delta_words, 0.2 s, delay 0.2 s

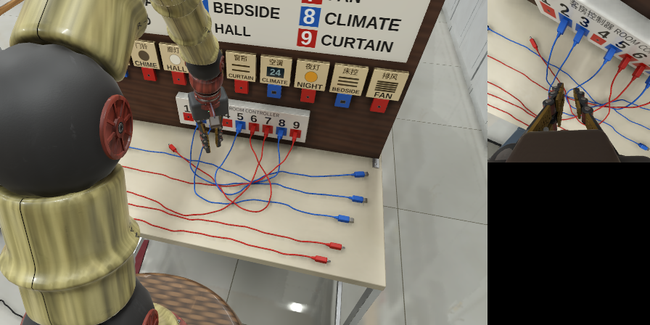R -97 685 694, -3 99 11, 95 -1 30, 21. Camera 820, -1 74 67, 100 1 0

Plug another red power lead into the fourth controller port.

R left 101 down 4 near 23 ccw 18
